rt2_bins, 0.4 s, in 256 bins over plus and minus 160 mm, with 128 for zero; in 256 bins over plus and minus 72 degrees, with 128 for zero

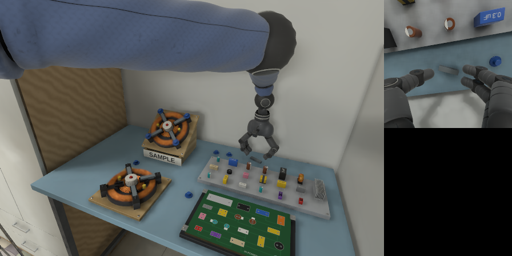R 970 -491 42, 4 -1 -100, 6 100 -1, 59, tips 0 -41 167, 15 40 168, -15 40 168. Base. Camera 87 -697 583, 76 48 -44, 54 -84 1

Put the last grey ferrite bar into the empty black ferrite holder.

0 128 128 128 128 128 138 197 128 138 121 128 118 121 128 117 121 128 128 128
